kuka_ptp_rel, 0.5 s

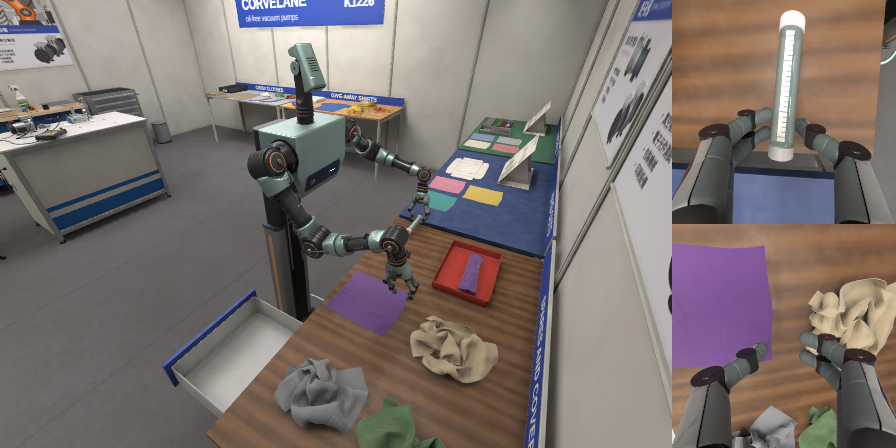R joints 22 -9 96 -1 -109 2, 553 -153 956, 14 13 -98, 99 -1 14, 34, tips 0 -26 145, 12 25 146, -12 25 146. L joints -11 57 87 76 -75 -10, 397 474 862, 7 -31 -95, -100 3 -9, 23, tips 0 20 145, 12 -20 147, -12 -21 146. Torso joints 799. Base. Camera 769 -884 1716, -46 70 -55, 84 54 -2

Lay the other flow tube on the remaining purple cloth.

R: PTP_REL {A1 0.54, A2 -0.12, A3 -1.14, A4 -0.19, A5 0.40, A6 0.07}
R: GRIP(34.1)
L: PTP_REL {A1 1.36, A2 -1.14, A3 -1.16, A4 -0.93, A5 -1.18, A6 -0.64}
L: GRIP(7.2)
SET_base({forward -107.5, left -35.6, turn_left -0.19})
